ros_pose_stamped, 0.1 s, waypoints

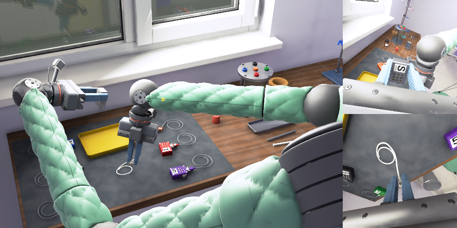R 764 389 79, -23 27 -93, -47 -87 -13, 10. L 876 453 259, 22 -93 -30, -96 -26 9, 34. Camera -219 558 951, 78 -23 -58, -28 -96 0
right_pose: {position: {x: 0.7641, y: 0.3887, z: 0.0794}, orientation: {x: -0.957, y: 0.229, z: 0.148, w: 0.104}}
right_gripper: {position: 0.0097}
left_pose: {position: {x: 0.8757, y: 0.4532, z: 0.2590}, orientation: {x: 0.656, y: -0.470, z: 0.446, w: 0.387}}
left_gripper: {position: 0.0340}

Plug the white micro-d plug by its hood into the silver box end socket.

right_pose: {position: {x: 0.7682, y: 0.3923, z: 0.0874}, orientation: {x: -0.920, y: 0.265, z: 0.234, w: 0.170}}
right_gripper: {position: 0.0002}
left_pose: {position: {x: 0.8756, y: 0.4538, z: 0.2585}, orientation: {x: 0.654, y: -0.474, z: 0.447, w: 0.384}}
left_gripper: {position: 0.0000}
